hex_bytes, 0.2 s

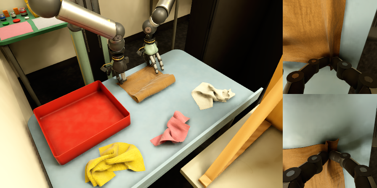R -126 694 804, -1 100 1, -60 -2 80, 0, tips 0 -11 145, 23 88 140, 0 6 147, -23 89 140. L 38 695 954, 1 100 -2, -65 2 76, 0, tips 0 10 145, 23 -86 142, 0 -7 147, -23 -85 142. Base. Camera 714, -1 70 71, 100 2 0

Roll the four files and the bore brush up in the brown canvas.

800800800800800800FFF80081C7F08007C38218007E37EB8007D7814800800800800800800FFF8007EE7EF80082F82380081E7EF800821810800800800
